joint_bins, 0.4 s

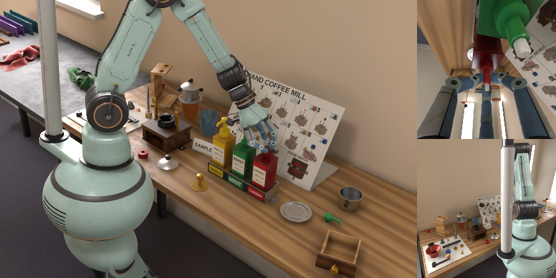R joints 33 16 128 -74 20 54, 344 -333 190, 15 -53 -84, 93 -21 29, 10, tips 0 -13 146, 12 8 146, -9 5 144. Torso joints 309. Base. Camera -753 -1075 1036, 63 57 -53, 68 -73 3

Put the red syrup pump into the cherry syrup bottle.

128 128 128 128 128 128 40 128 119 129 135 133 129 122 131 128 128 128 128 128
